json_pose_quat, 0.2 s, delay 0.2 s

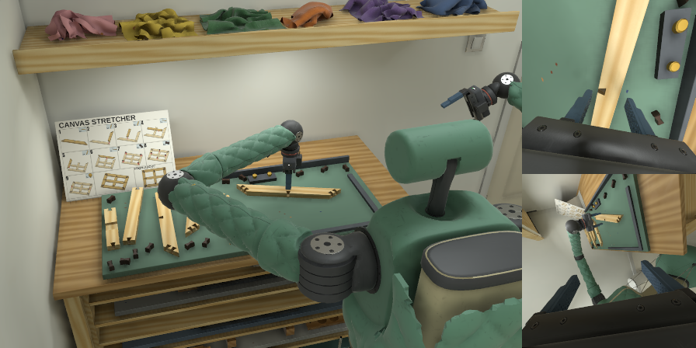R 631 -420 360, 3 86 -50, -10 -50 -86, 110. L 793 99 82, 0 0 -100, 95 -32 0, 59. Base. Camera -743 615 1168, 81 -22 -55, -25 -97 0
{"right": {"position": [0.631, -0.420, 0.360], "rotation": [0.498, -0.865, 0.053, 0.011], "gripper": 0.110}, "left": {"position": [0.793, 0.099, 0.082], "rotation": [0.001, -0.812, -0.583, -0.001], "gripper": 0.059}, "base": [0.000, 0.000, 0.000]}

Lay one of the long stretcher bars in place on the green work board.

{"left": {"position": [0.794, 0.099, 0.049]}}
